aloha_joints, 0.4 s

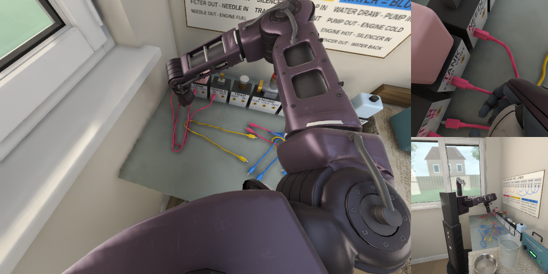R joints 99 26 -120 99 -109 62 45, 562 -74 62, 74 30 -60, -40 -52 -75, 9, tips 15 24 91, 15 55 92, 5 36 62, -8 34 56, -18 33 50. Torso joints 638. Base. Head -19 62. Camera 112 -23 520, 44 -15 -88, -33 -94 0
[1.723, 0.454, -2.101, 1.732, -1.910, 1.077, 0.785, 0.11, 0.015, 0.024, 0.091, 0.015, 0.055, 0.092, 0.005, 0.036, 0.062, -0.008, 0.034, 0.056, -0.018, 0.033, 0.050, 0.638, 0.000, 0.000, 0.000, -0.339, 1.084]

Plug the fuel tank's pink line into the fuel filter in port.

[1.810, 0.385, -2.213, 1.786, -1.883, 1.124, 0.361, 0.12, 0.015, 0.024, 0.091, 0.015, 0.055, 0.092, 0.005, 0.036, 0.062, -0.008, 0.034, 0.056, -0.018, 0.033, 0.051, 0.637, 0.000, 0.000, 0.000, -0.337, 1.083]
